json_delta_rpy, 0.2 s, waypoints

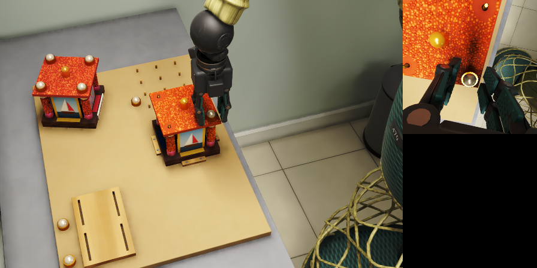R 575 -149 159, -1 1 -100, -100 -10 1, 40. Camera 691 693 1077, -7 -64 -76, -99 11 0

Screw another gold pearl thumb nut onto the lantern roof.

{"arm": {"position": {"x": 0.3, "y": 0.7, "z": 2.8}, "rotation": {"roll": 0.0, "pitch": 0.0, "yaw": 0.1}}}
